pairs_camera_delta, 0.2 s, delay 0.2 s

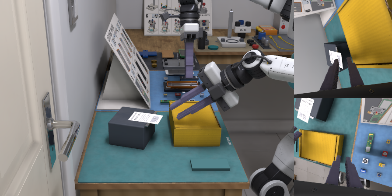R 142 -79 1299, 0 100 9, -1 -9 100, 15. L 89 36 1111, -76 48 44, 60 78 17, 24. Base. Camera 1355, 0 -92 -39

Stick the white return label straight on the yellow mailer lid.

R: position x=+0 y=+0 z=+0 rotation rx=+0.1 ry=+0.0 rz=+0.0 | L: position x=-19 y=+8 z=-7 rotation rx=+1.0 ry=-1.1 rz=+8.2 | base forward=+0 left=+0 turn_left=+0.0
